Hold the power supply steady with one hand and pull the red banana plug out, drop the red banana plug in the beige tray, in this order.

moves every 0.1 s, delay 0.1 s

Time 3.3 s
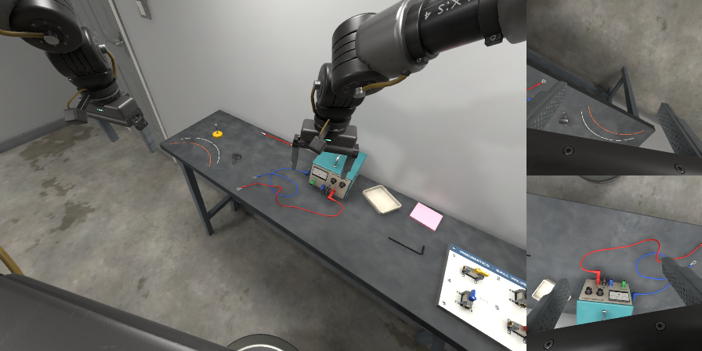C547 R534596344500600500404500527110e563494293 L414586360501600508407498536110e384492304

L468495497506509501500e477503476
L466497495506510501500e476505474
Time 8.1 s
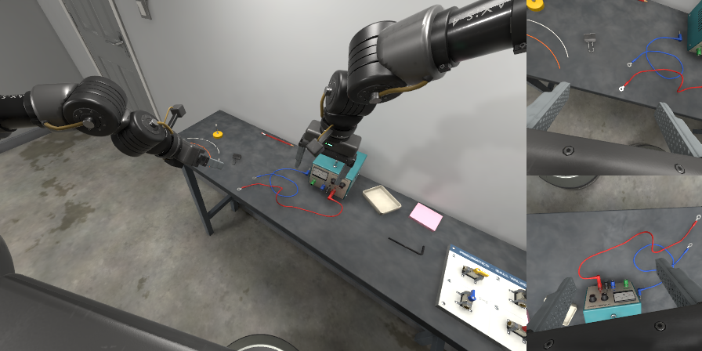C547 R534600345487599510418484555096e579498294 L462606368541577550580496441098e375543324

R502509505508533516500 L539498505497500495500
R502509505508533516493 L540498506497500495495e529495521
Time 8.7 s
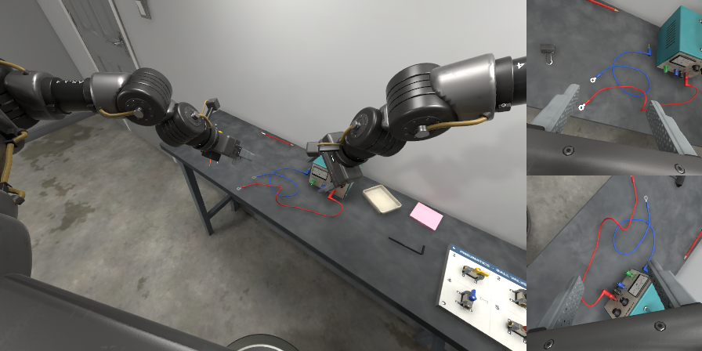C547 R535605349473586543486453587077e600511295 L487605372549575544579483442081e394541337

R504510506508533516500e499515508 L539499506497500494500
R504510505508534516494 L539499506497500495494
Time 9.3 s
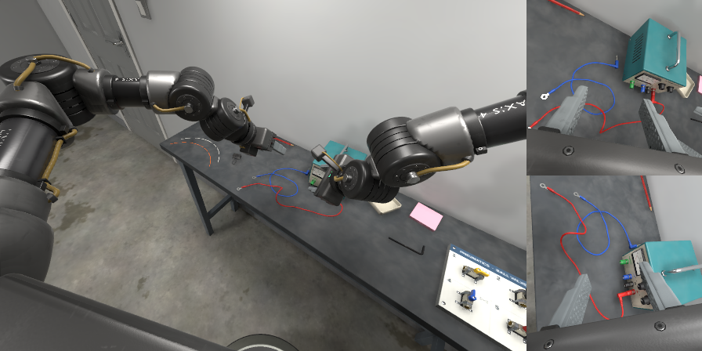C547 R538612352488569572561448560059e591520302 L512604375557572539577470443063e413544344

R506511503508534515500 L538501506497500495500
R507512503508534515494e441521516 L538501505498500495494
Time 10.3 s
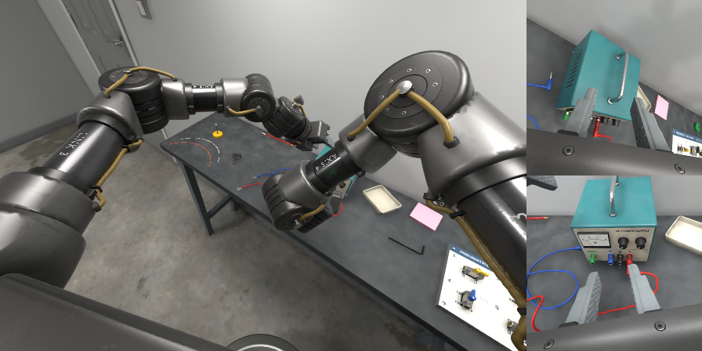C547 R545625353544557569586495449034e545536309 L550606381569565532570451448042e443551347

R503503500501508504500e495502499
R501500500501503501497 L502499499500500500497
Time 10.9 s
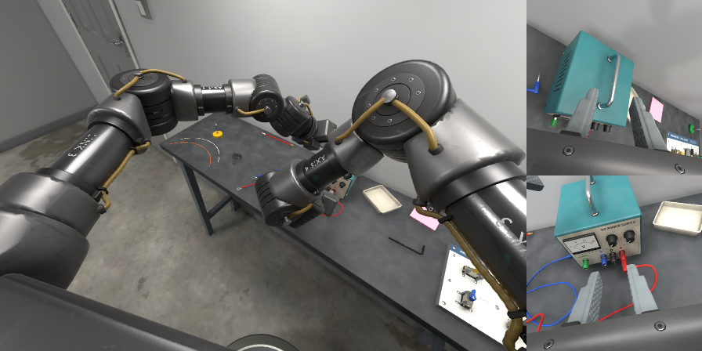C547 R546626353549557566580500440031e544536309 L553605381570565531570450448039e444551347

hold
hold
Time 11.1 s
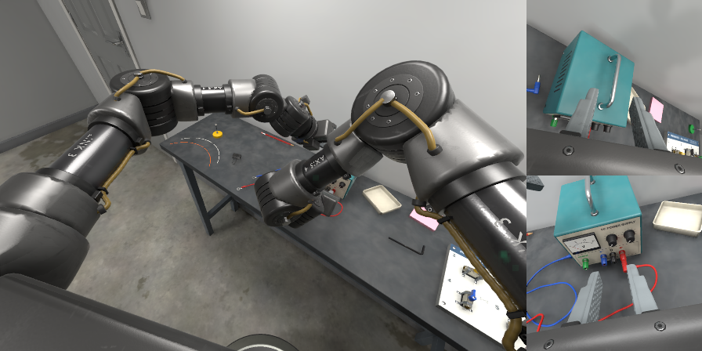C547 R546626353549557566580500441031e544536309 L553605381570565531570450448039e444551347

hold
R502502501 L505504501
R503504502500500500497 L510510502500500500494
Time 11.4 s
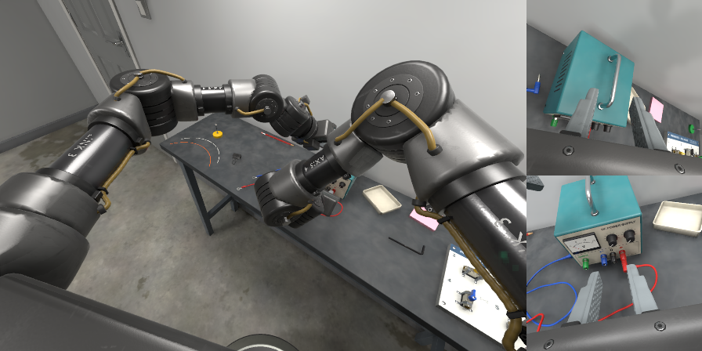C547 R546626353549557566580500441031e544536309 L554606382570565531570450448039e445551347

R505507503 L517518503
R507508505500500500497 L522523506500499500493
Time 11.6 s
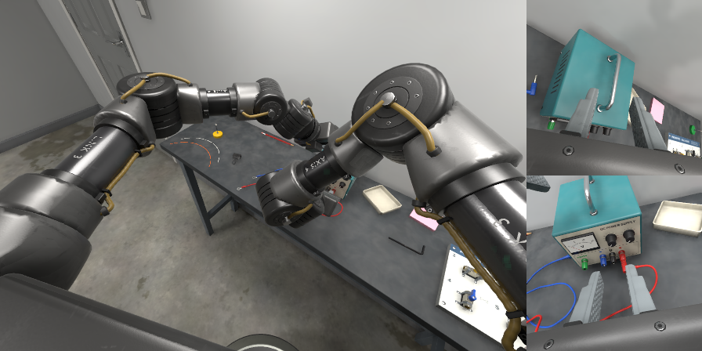C547 R547627354549557566580500441028e544537310 L557609382570565531570450448033e448554347

R509511507 L522522507
R511513508 L519519506
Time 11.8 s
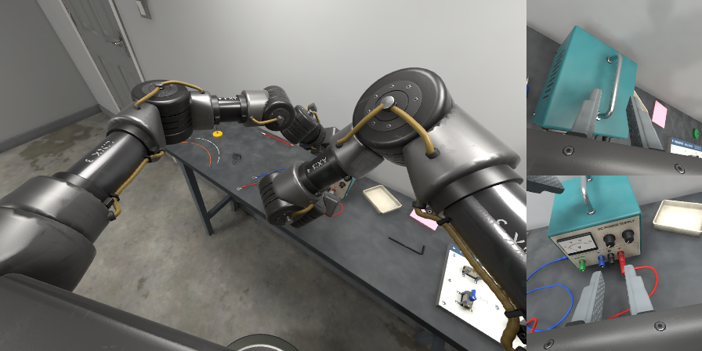C547 R549630355549557566580500441026e546539310 L562614383569565531570450449032e454557346

R511514507 L514513506
R509513507500499500495 L510510504501500500468
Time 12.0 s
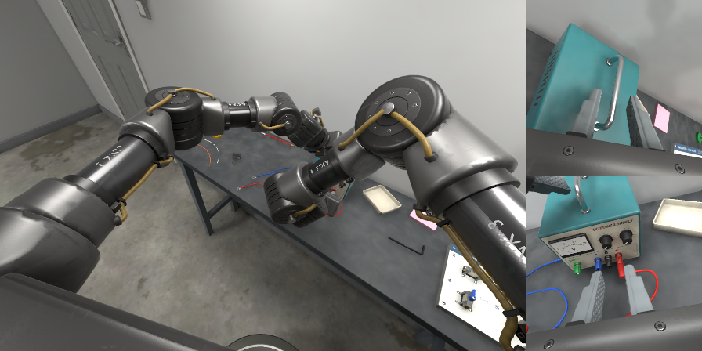C547 R551633357549557566580500440026e547541311 L565618385569565531570450449032e458559345

R508512506 L505504503
R507509505e511512503
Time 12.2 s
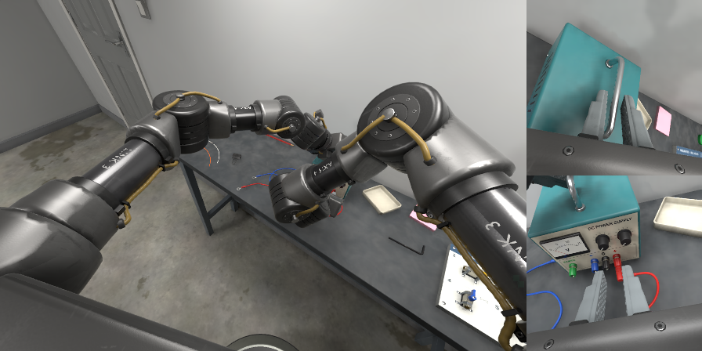C547 R553635358548557566581500441021e549543311 L566619385569565532570450449008e460560344

R506507504 L500500500
R504505503 L500501500
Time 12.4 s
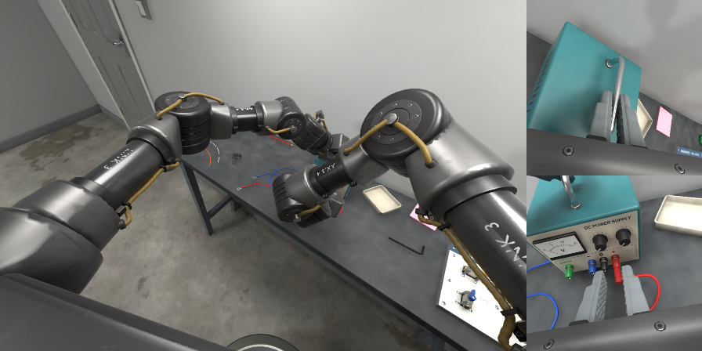C547 R554637359548557566581500441021e552546312 L566619385569565532570450449008e460560344

L500502500
L500503500
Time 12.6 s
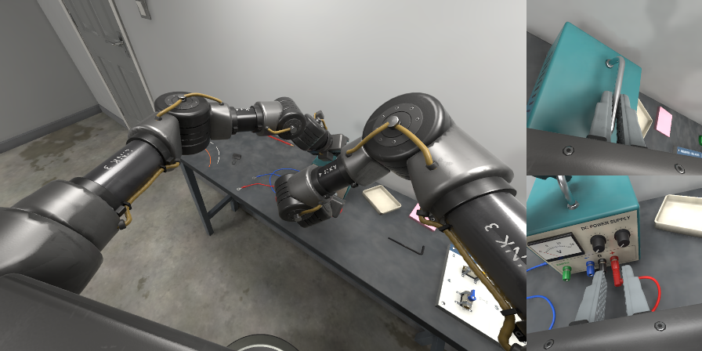C547 R555638360548557566581500441021e552547312 L566619385569565532570450449008e460561344

R501500500
hold
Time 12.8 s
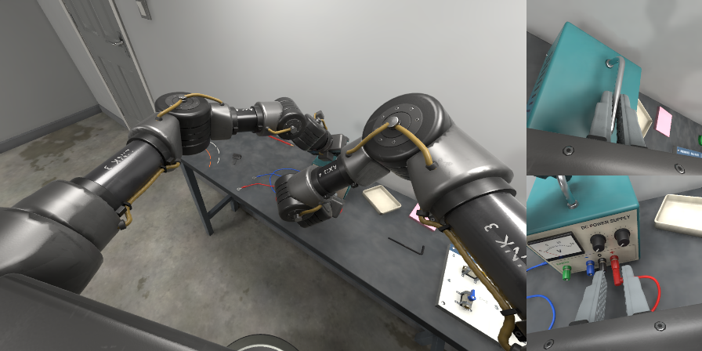C547 R555638360548557566581500441021e552546312 L567619386569565532570450449008e460561345

hold
hold
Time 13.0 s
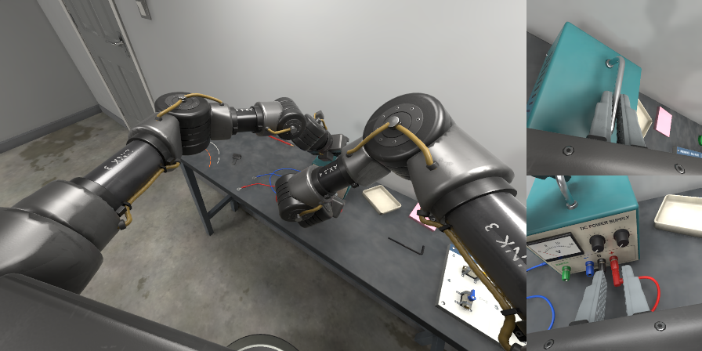C547 R555638360548557566581500441021e552546312 L566619385569565532570450449008e460561345

R503503505e507505501
R505507508e513512502
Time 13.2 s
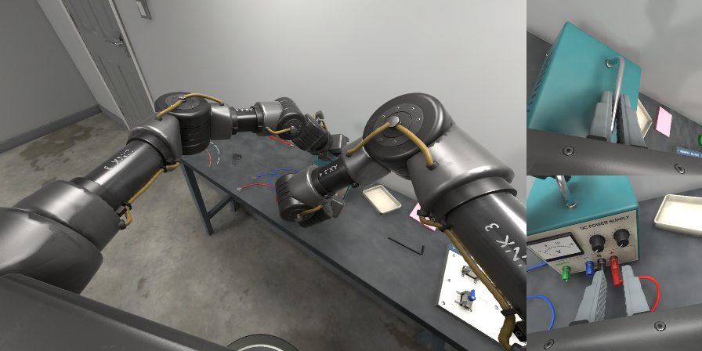C547 R555638360548557566581500441021e553547312 L567619386569565532570450449008e460561345

R506510508e514515502
R505512506e508513502
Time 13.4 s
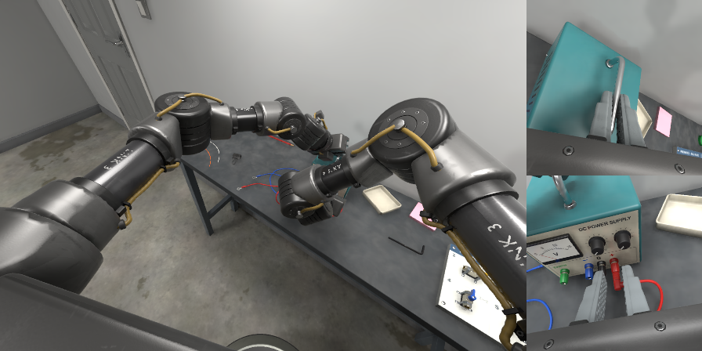C547 R557640362548557566581500441021e556550312 L566619385569564532570450449008e460561344

R502511504e503511500
R500509501e504511500
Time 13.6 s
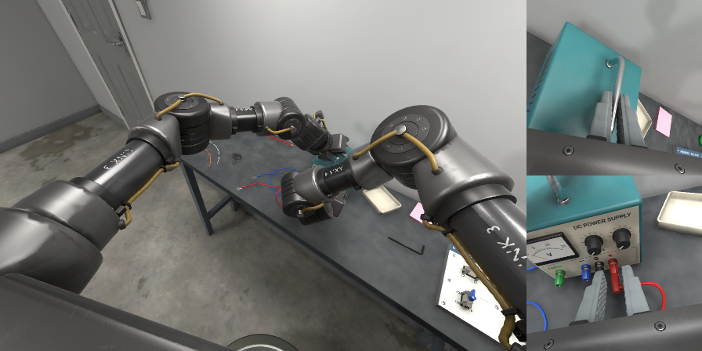C547 R557642363548557566581500441021e557552312 L566619386569564532570450449008e460560345

R500506500
hold
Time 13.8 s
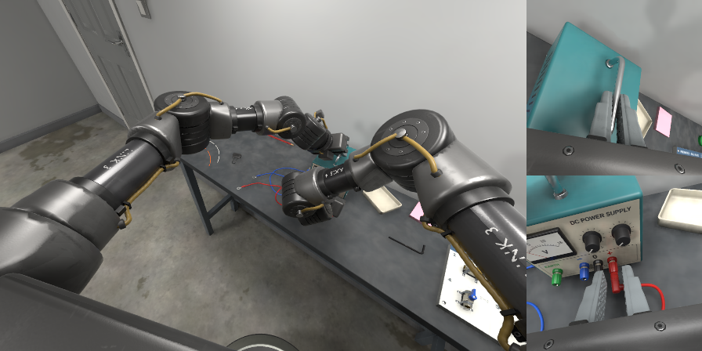C547 R557643363548557566581500441021e558554312 L566619385569564532570450449008e460561345

hold
hold
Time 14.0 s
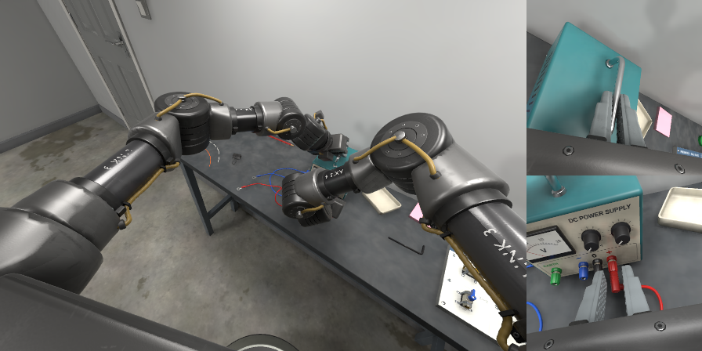C547 R557644363548557566581500441021e558554312 L566619386569564532570450449008e460561345

R499501500500500500479
hold
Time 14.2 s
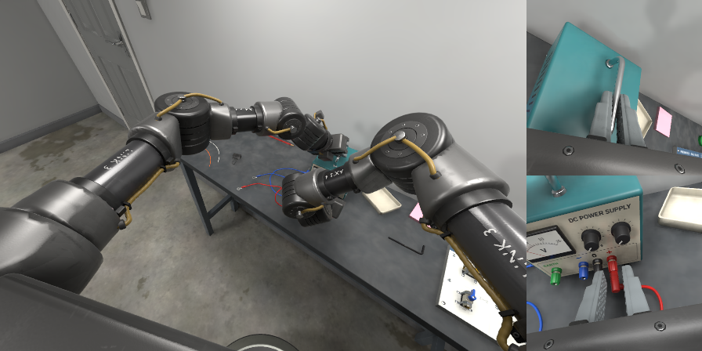C547 R557644363549557566581500441017e558555312 L566619386569564532570450449008e460561345

hold
hold
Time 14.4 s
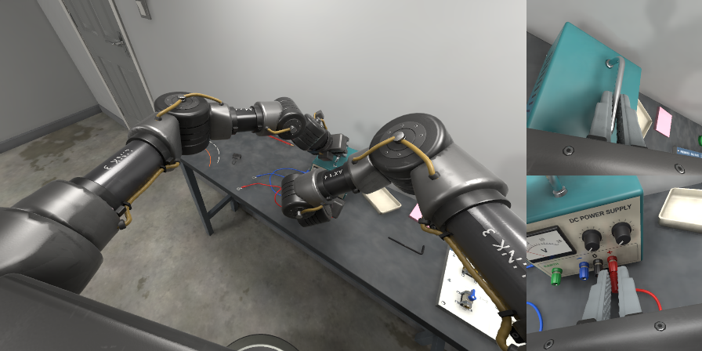C547 R557644363549557566581500441010e557555312 L566619386569564532570450449008e460561345

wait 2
R497501496
R495501492
R492501489
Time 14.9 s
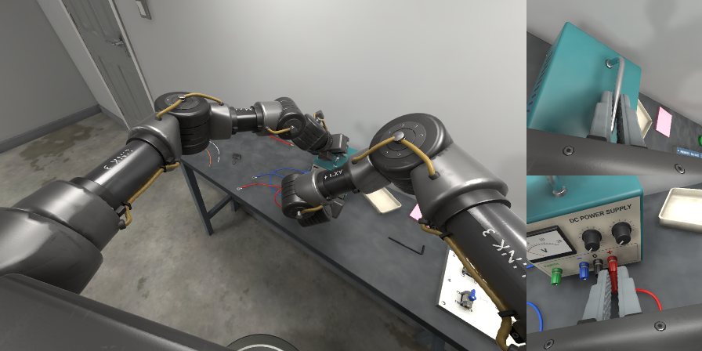C547 R557644363549556567581500441010e557555312 L566619385569564532570450449008e460560344

R490501486
R490500487
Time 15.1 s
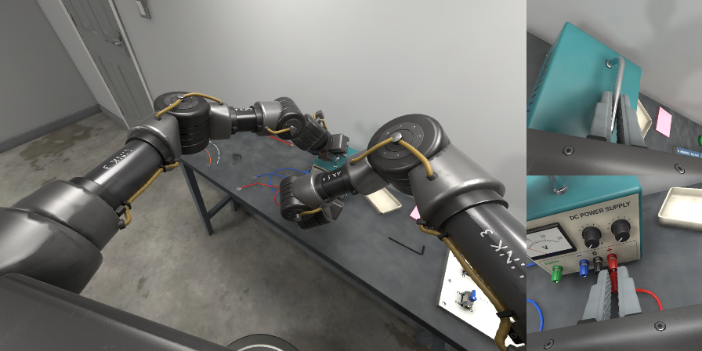C547 R556644361549556567581500441010e555555312 L566619385569564532570450449008e460561344

R493498490
R495490493e492489500
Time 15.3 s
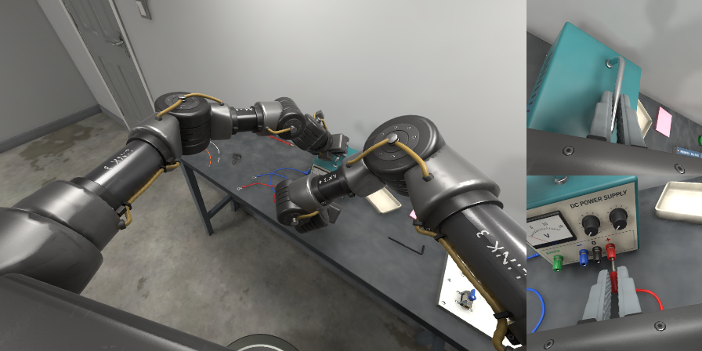C547 R554643358548557566581500441010e554555312 L567619386569564532570450449008e460561345

R496483494e489480500
R497481496e491479499
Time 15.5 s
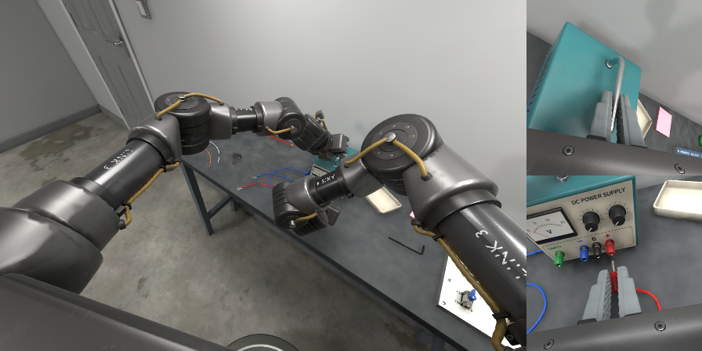C547 R552641356548557567581500441010e552551312 L566619385569564532570450449008e460561344

R499485498e496484499
R500492499e499490499
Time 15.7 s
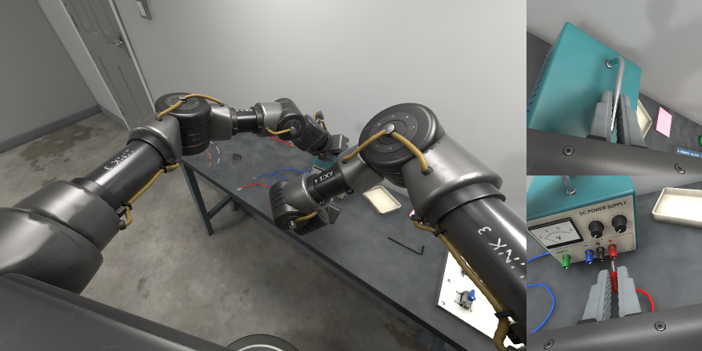C547 R552637356548557566581500441010e551547312 L567619386569564532570450449008e460561345

Re498496500
R500500500
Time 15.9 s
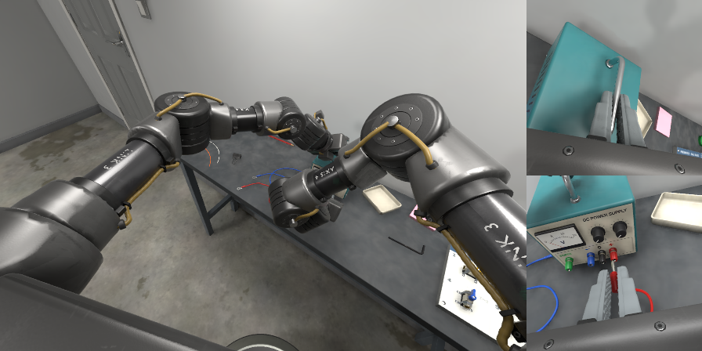C547 R552636355548557566581500441010e551546312 L566619385569564532570450449008e460560344

hold
hold
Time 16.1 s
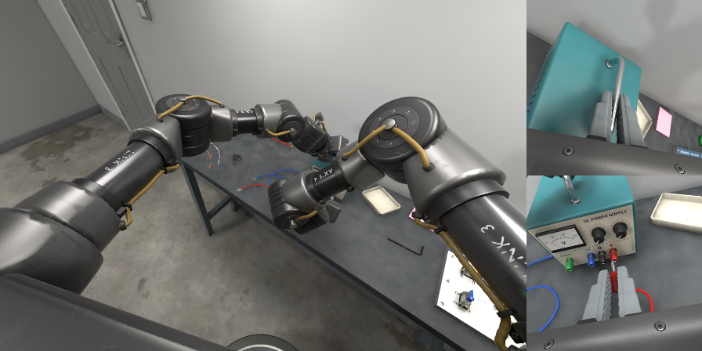C547 R552638355549557566581500441010e551549312 L567621386569564532570450449008e460562345

hold
R500500501
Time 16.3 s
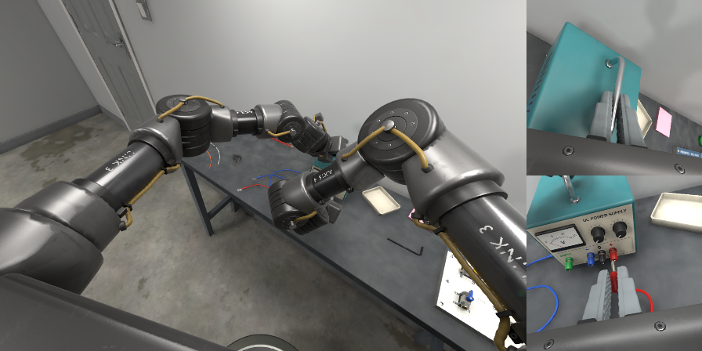C547 R552638355548557566581500441010e551548312 L566621386569564532570450449008e460562344

R500500502
hold
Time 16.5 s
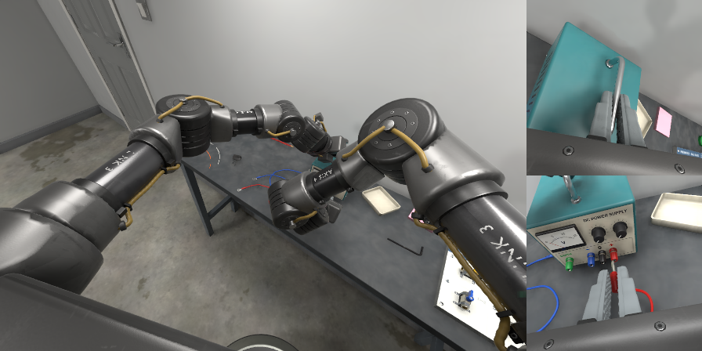C547 R552637356548557566581500441010e551548312 L566621386569564532570450449008e460562344

hold
hold
R508497497499500501500 L500501500500501500522
